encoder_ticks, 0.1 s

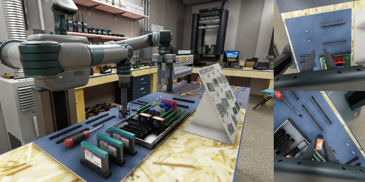R joints 89 11 -88 109 -90 92 52, 486 53 56, 0 0 -100, -72 69 0, 33. L joints 118 61 -111 116 103 -87 -34, 517 356 139, 0 0 -100, 100 6 0, 33. Torso joints 634. Camera 993 -475 325, -61 75 -24, 78 63 0
3060,2168,1052,3285,1019,3100,2638,33,3388,2746,784,3373,3218,1053,1660,33,634

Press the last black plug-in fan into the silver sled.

3058,2169,1050,3286,1015,3097,2638,33,3388,2746,784,3373,3217,1053,1660,33,634
